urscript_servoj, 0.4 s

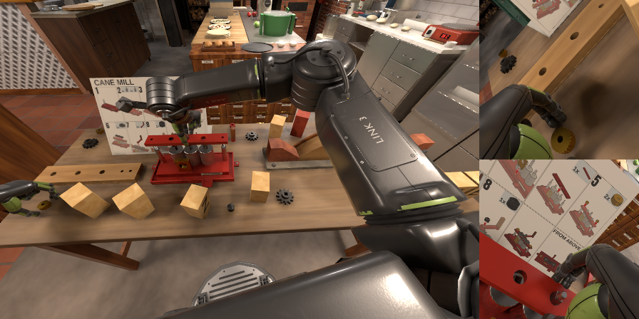R joints 108 3 -105 82 -107 78 -85, 541 61 956, -1 3 -100, 98 -19 -1, 37, tips 14 20 124, 23 73 126, 6 73 125, -10 43 56, -22 42 51. L joints 97 78 -120 65 135 -44 -59, 480 562 815, 1 1 -100, -91 42 -1, 45, tips 15 -16 124, 23 -76 126, 6 -77 125, -10 -40 66, -22 -39 60. Torso joints 352. Base. Camera 98 -16 1317, 64 -15 -76, -23 -97 0
servoj([1.8826, 0.0481, -1.8341, 1.4385, -1.8712, 1.3588, -1.4893]) # right
rq_move(156) # right
set_thumb([0.014, 0.020, 0.124]) # right
set_index([0.023, 0.073, 0.126]) # right
set_middle([0.006, 0.073, 0.125]) # right
set_ring([-0.010, 0.043, 0.056]) # right
set_little([-0.022, 0.042, 0.051]) # right
servoj([1.6918, 1.3542, -2.0961, 1.1373, 2.3501, -0.7619, -1.0334]) # left
rq_move(134) # left
set_thumb([0.015, -0.016, 0.124]) # left
set_index([0.023, -0.076, 0.126]) # left
set_middle([0.006, -0.077, 0.125]) # left
set_ring([-0.010, -0.040, 0.066]) # left
set_little([-0.022, -0.039, 0.060]) # left
set_torso([0.352])
set_base([0.000, 0.000, 0.0000])

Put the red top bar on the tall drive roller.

servoj([1.8793, 0.0470, -1.8353, 1.4375, -1.8731, 1.3584, -1.4892]) # right
rq_move(195) # right
set_thumb([0.018, 0.063, 0.107]) # right
set_index([0.021, 0.050, 0.119]) # right
set_middle([0.005, 0.051, 0.115]) # right
set_ring([-0.011, 0.042, 0.057]) # right
servoj([1.6844, 1.3509, -2.1013, 1.1374, 2.3486, -0.7570, -1.0356]) # left
rq_move(135) # left
set_thumb([0.015, -0.018, 0.124]) # left
set_index([0.024, -0.078, 0.125]) # left
set_little([-0.021, -0.039, 0.060]) # left
set_base([0.000, 0.000, -0.0001])
